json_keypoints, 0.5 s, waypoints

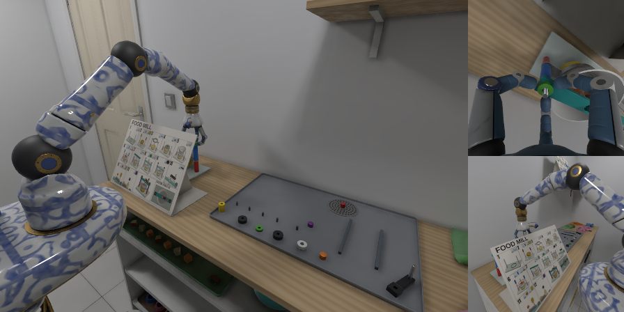R 616 44 154, 0 -1 -100, -2 100 -1, 31, tips 0 -24 131, 20 11 131, -20 11 131. Base. Camera -93 -669 504, 76 53 -38, 57 -82 0
{"arm": {"points": [615.2, 45.5, 273.6, 616.1, 19.0, 153.8, 615.2, 69.7, 153.3], "thumb": [0.0, -24.0, 131.5], "index": [19.7, 11.1, 130.7], "middle": [-20.5, 11.4, 130.8]}, "base": [0.0, 0.0, 0.000]}

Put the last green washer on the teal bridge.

{"arm": {"points": [603.9, -16.6, 285.5, 602.8, -45.3, 165.8, 605.9, 9.5, 165.2], "thumb": [0.0, -25.1, 132.5], "index": [21.7, 12.1, 131.7], "middle": [-22.5, 12.4, 131.8]}, "base": [0.0, -0.1, 0.000]}
